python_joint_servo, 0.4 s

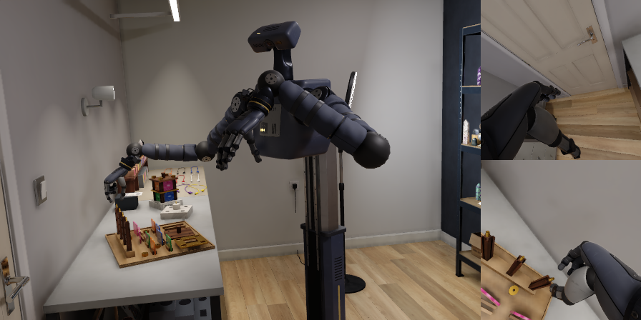R joints 13 51 7 75 54 -62 -13, 534 -578 189, 0 0 -100, 100 -9 0, 17, tips 15 24 124, 15 68 125, 6 44 74, -10 40 66, -21 39 60. L joints 40 63 -13 129 64 -100 40, 457 320 436, 0 0 -100, -100 0 0, 96, tips 15 12 123, 21 -106 124, 4 -106 125, -13 -107 122, -28 -104 102. Torso joints 910. Base. Camera 1070 1307 625, -52 -84 -16, -84 54 -6
right.servo_j([0.228, 0.884, 0.125, 1.303, 0.945, -1.081, -0.220])
right.gripper.move(0.017)
right.move_thumb(0.015, 0.024, 0.124)
right.move_index(0.015, 0.068, 0.125)
right.move_middle(0.006, 0.044, 0.074)
right.move_ring(-0.010, 0.040, 0.066)
right.move_little(-0.021, 0.039, 0.060)
left.servo_j([0.705, 1.108, -0.222, 2.246, 1.114, -1.746, 0.701])
left.gripper.move(0.096)
left.move_thumb(0.015, 0.012, 0.123)
left.move_index(0.021, -0.106, 0.124)
left.move_middle(0.004, -0.106, 0.125)
left.move_ring(-0.013, -0.107, 0.122)
left.move_little(-0.028, -0.104, 0.102)
torso.move(0.910)
base.move(0.000, 0.000, 0.000)

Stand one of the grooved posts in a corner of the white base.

right.servo_j([0.221, 0.881, 0.128, 1.304, 0.945, -1.074, -0.223])
right.move_thumb(0.015, 0.025, 0.124)
right.move_index(0.015, 0.069, 0.125)
right.move_middle(0.006, 0.043, 0.074)
right.move_ring(-0.010, 0.040, 0.067)
right.move_little(-0.021, 0.038, 0.060)
